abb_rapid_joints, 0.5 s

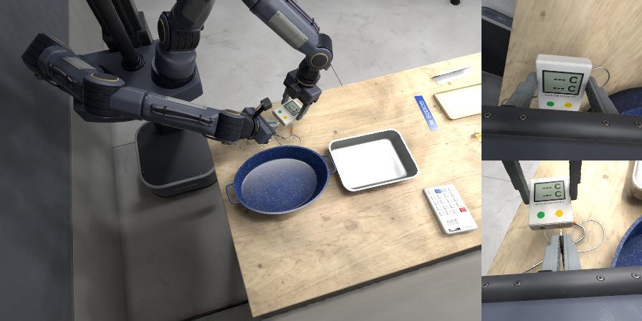R joints -37 88 34 39 -7 49 -66, 405 420 80, -25 69 -68, 94 34 0, 5. L joints 9 29 -52 92 24 61 44, 360 502 76, 7 -20 -98, 94 34 0, 67. Torso joints 523. Camera 819 210 819, -40 9 -91, 27 96 -2
T_ROB_R: MoveAbsJ [-37.4,87.9,34.0,39.3,-6.5,49.4,-65.5], vmax, fine, tool0;
T_ROB_R: g_MoveTo 5.2;
T_ROB_L: MoveAbsJ [8.8,28.5,-52.2,92.3,23.7,61.1,43.7], vmax, fine, tool0;
T_ROB_L: g_MoveTo 67.1;
Set_torso [522.9];

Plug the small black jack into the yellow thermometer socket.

T_ROB_R: MoveAbsJ [-38.1,88.4,33.9,38.5,-6.5,49.3,-65.3], vmax, fine, tool0;
T_ROB_R: g_MoveTo 0.2;
T_ROB_L: MoveAbsJ [8.9,28.5,-52.2,92.3,23.7,61.1,43.7], vmax, fine, tool0;
T_ROB_L: g_MoveTo 57.4;
